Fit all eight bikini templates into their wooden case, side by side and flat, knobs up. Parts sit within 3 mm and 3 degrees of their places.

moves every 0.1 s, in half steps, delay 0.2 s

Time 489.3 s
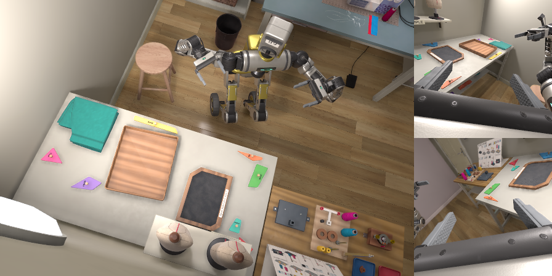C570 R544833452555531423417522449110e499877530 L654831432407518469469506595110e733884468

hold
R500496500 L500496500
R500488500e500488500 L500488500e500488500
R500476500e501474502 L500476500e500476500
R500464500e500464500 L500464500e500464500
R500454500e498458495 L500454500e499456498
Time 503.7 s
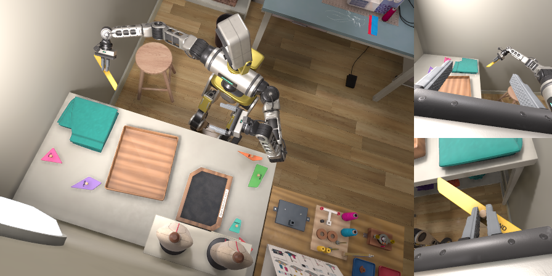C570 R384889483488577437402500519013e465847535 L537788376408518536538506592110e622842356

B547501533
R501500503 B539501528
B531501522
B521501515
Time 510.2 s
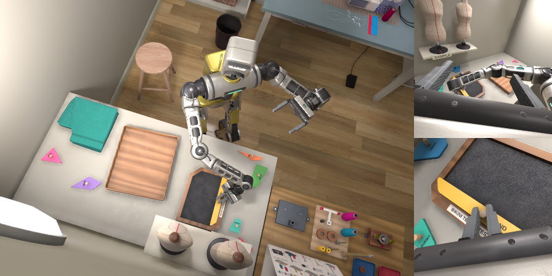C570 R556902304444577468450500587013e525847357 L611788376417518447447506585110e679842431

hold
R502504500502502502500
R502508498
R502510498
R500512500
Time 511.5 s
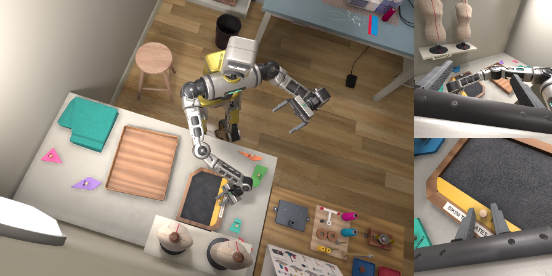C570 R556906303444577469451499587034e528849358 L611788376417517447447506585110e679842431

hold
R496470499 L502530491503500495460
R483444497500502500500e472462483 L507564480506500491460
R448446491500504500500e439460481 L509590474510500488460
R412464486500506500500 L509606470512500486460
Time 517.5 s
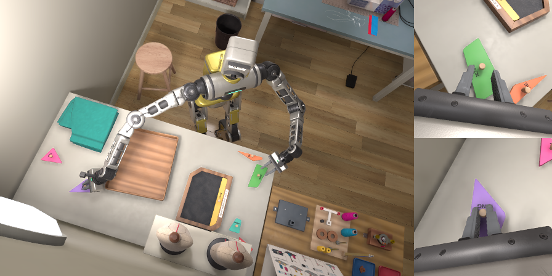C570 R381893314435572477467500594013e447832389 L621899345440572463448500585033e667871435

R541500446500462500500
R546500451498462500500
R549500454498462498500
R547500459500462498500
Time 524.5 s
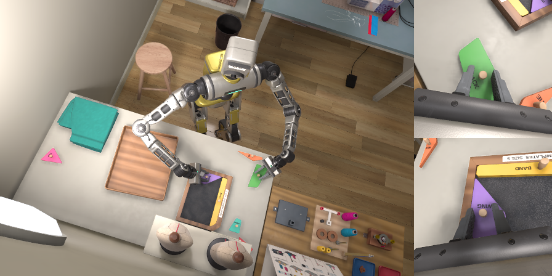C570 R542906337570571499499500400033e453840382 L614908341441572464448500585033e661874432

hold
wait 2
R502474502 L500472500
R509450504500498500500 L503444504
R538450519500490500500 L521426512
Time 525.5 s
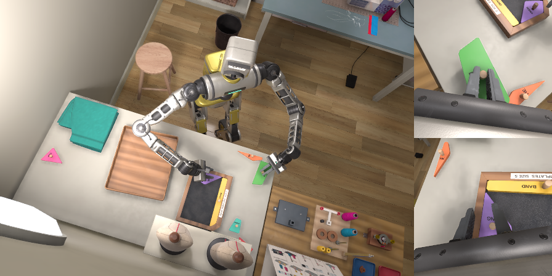C570 R552895342570571506508500400033e457839377 L621893345441572464448500585013e669867436

R590502547500476500500 L580488548
R591500544498476500500 L562492537
R592500546498476500500 L544494527
R590500546500476500500 L523498514
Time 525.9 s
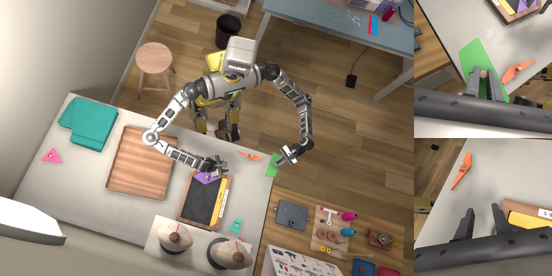C570 R572895352568571519526500403033e471844367 L638889356441572464448500585013e677863447

R590502545500478500500
R587504543500478500500e590510469
R579510540500480500500
R558516530500486500500
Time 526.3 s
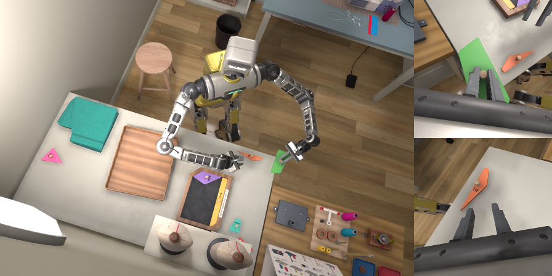C570 R590895361564572529541500409033e485847360 L642889358441572464448500585013e678863449

R534520520500490500500
R516514507
hold
hold
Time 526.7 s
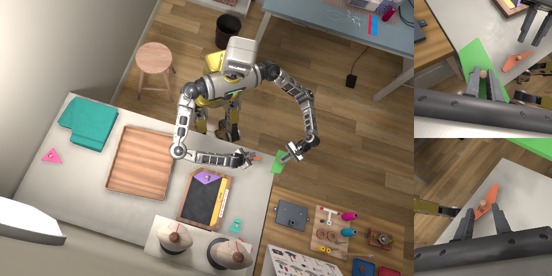C570 R603898368560572536552500414033e499850357 L642889358441572464448500585013e678863449

R498500500
R502502502
R514514508
R525528514
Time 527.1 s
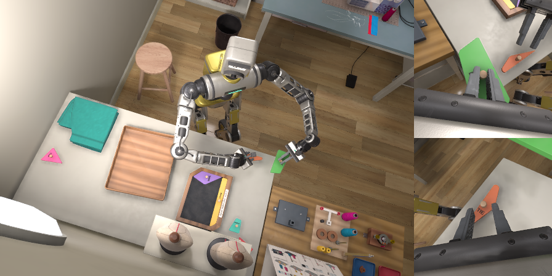C570 R603899368560572536552500415033e500850357 L642889358441572464448500585013e678863449

R525536516
R521534514
R514528510
R511518504
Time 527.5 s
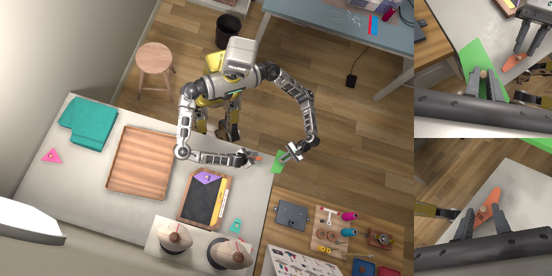C570 R608904370560572536552500415033e504853358 L642889358441572464448500585013e678863449

R504508501
hold
R500500500498500500467
R500500500
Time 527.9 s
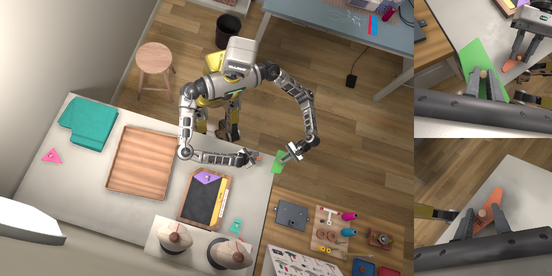C570 R610908372560572536552500415033e507855359 L642889358441572464448500585013e678863449

hold
hold
hold
hold
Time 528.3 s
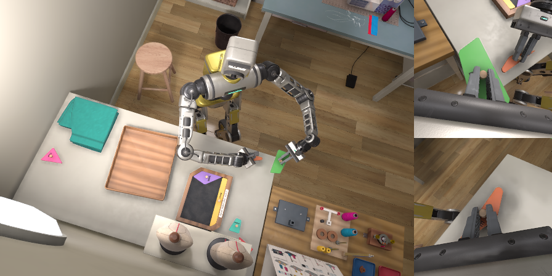C570 R610908372559572536552499415013e507855359 L642889358441572464448500585013e678863449

R500464500
R497430496500504500500
R485424484500514500500
R473440473502528500500
R467464463502536500500
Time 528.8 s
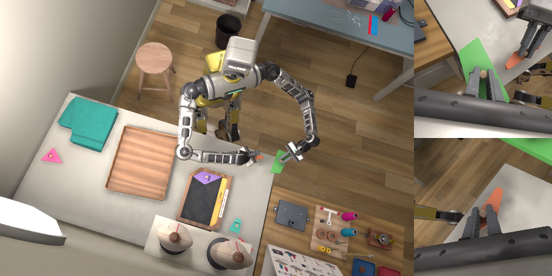C570 R609899371560572534550499413013e505851357 L642889358441572464448500585013e678863449

R464486462500538500500
R464498462500538500500e452480505
R464500460500538500500
R462500460500538500500
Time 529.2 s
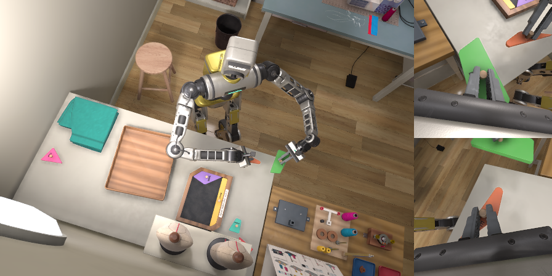C570 R601892362568572515521500402013e492844357 L642889358441572464448500585013e678863449

R462500460500538500500
R462502460500540500500
R464500460500540500500
R462500460500540500500
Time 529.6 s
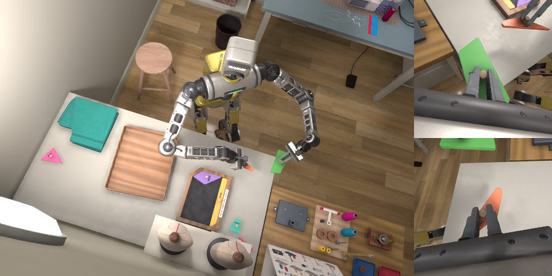C570 R594892355570572497496499400013e485843359 L642889358441572464448500585013e678863449

R462500460500540502500
R462500460500538500500
R462500460500538500500
R463502462500540500500
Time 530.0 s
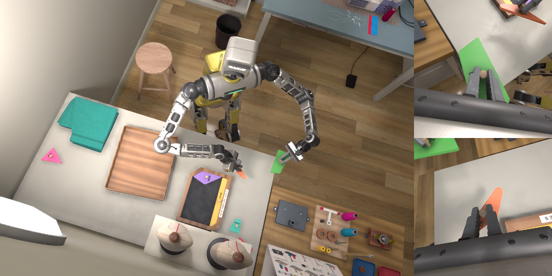C570 R585892345565572474464499407013e477846363 L642889358441572464448500585013e678863449

R464500460500540500500
R464500460500538500500e493502505
R462500460500538500500
R460500461500540500500
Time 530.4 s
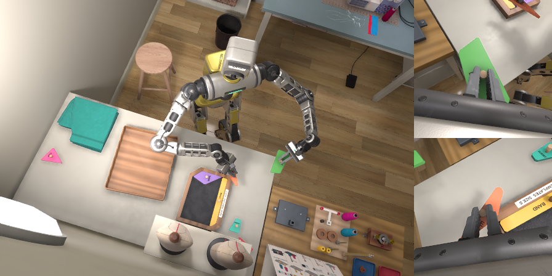C570 R577892336555572457438500421013e475847365 L642889358441572464448500585013e678863449

R460502461500540502500 L500500500
R462500460500538502500
R464500462500538500500
R463500462500538500500
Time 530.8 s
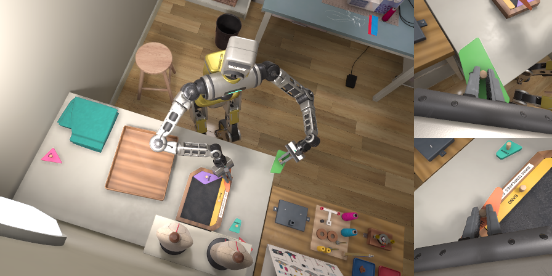C570 R568892328539572443418499443013e475849366 L642889358441572464448500585013e678863449

R463500462500538500500
R463500462500540500500e513502494
R462500460500540500500e515500491
R462500460500538500500e515498491
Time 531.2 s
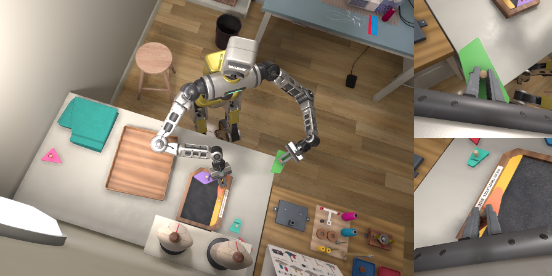C570 R560892319521572434405500469013e477850365 L642889358441572464448500585013e678863449

R463500462500538500500e517502493
R463498462500538502500
R461500463500538502500
R463500462498538500500
